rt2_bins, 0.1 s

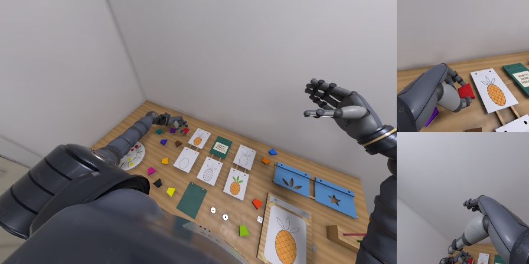R 513 -71 504, -4 100 -4, 99 5 15, 96, tips 15 -12 123, 21 106 124, 4 106 125, -13 107 122, -28 104 102. L 538 392 56, 5 -62 -78, -100 -8 1, 17, tips 15 -23 124, 15 -66 126, 6 -45 63, -10 -42 56, -22 -42 51. Base. Camera 116 38 719, 53 32 -79, 51 -86 0

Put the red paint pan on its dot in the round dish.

0 128 128 128 128 128 128 0 128 128 128 128 128 128 128 128 128 128 128 128 128 128 128 113 142 132 128 129 154 250 128 128 128 128 128 128 128 128 128 128 128 128 128 128 128 128 128 128
